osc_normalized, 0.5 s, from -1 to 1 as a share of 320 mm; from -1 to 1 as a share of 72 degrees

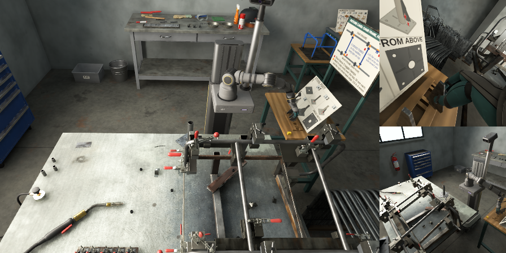R 120 538 78, 0 25 -97, 100 2 0, 0, tips 14 32 105, 18 45 104, 4 44 103. Base. Camera 1550 -329 1198, -76 3 -66, 1 100 3

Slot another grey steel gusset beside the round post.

[0.343, -0.255, 0.063, 0.003, 0.002, 0.085, 1.00, 0.000, 0.000, 0.000, 0.000, 0.000, 0.000, 0.000, 0.000, 0.000, 0.000, 0.000, 0.000]
